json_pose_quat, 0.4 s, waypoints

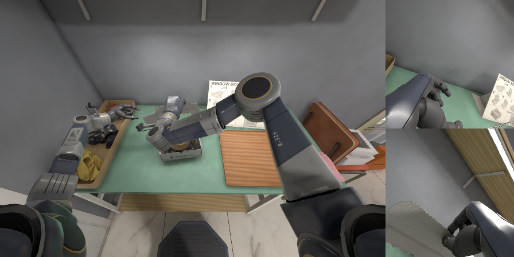R 597 70 316, 73 -25 -64, 66 -1 75, 0, tips 15 38 124, 17 48 125, 7 45 63, -11 43 56, -22 42 51. L 656 311 213, 12 -93 -34, -99 -13 0, 34, tips 15 -13 124, 16 -80 125, 6 -44 74, -10 -40 66, -21 -39 60. Base. Head 0 49. Camera 112 2 706, 66 0 -75, 0 -100 0
{"right": {"position": [0.597, 0.070, 0.316], "rotation": [0.369, 0.678, 0.599, 0.212], "gripper": 0.000, "thumb": [0.015, 0.038, 0.124], "index": [0.017, 0.048, 0.125], "middle": [0.007, 0.045, 0.063], "ring": [-0.011, 0.043, 0.056], "little": [-0.022, 0.042, 0.051]}, "left": {"position": [0.656, 0.311, 0.213], "rotation": [0.379, 0.616, -0.540, 0.430], "gripper": 0.034, "thumb": [0.015, -0.013, 0.124], "index": [0.016, -0.080, 0.125], "middle": [0.006, -0.044, 0.074], "ring": [-0.010, -0.040, 0.066], "little": [-0.021, -0.039, 0.060]}, "base": [0.000, 0.000, 0.000], "head": [0.001, 0.849]}

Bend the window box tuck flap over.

{"right": {"position": [0.582, 0.070, 0.301], "rotation": [0.416, 0.658, 0.570, 0.262], "thumb": [0.019, 0.064, 0.113], "index": [0.021, 0.026, 0.114], "ring": [-0.011, 0.043, 0.055], "little": [-0.021, 0.041, 0.051]}, "left": {"position": [0.656, 0.312, 0.213], "little": [-0.021, -0.039, 0.059]}, "base": [0.000, 0.001, 0.000]}
